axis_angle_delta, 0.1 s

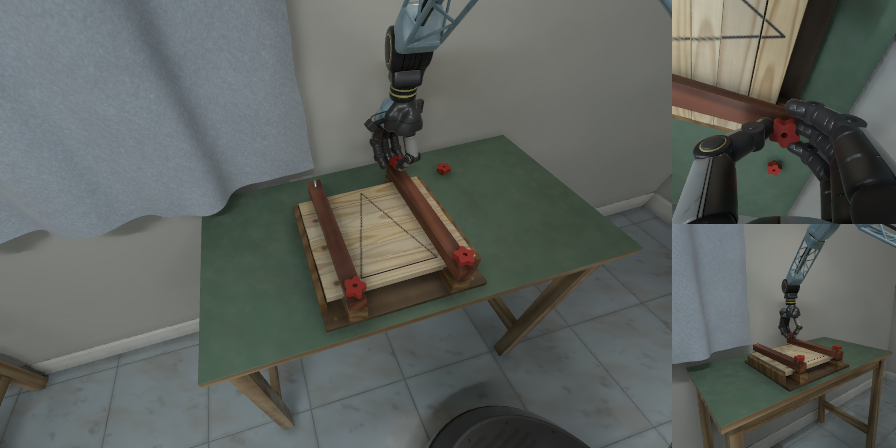R 812 -149 885, 0 0 -100, 100 -6 0, 25, tips 0 -24 174, 30 10 174, 0 24 178, -30 15 175. Base. Camera 330 337 1385, 58 -34 -74, -56 -83 -5

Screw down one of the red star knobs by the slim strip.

position: 0.4 -0.2 0.0; rotation: 0.00 0.00 -1.00 24.5; gripper: 1.0; thumb: 0.0 1.9 -0.7; index: 0.0 -0.1 -0.1; middle: 0.0 -2.0 -0.6; ring: 0.0 -0.5 -0.2
base: 0.0 0.0 0.0
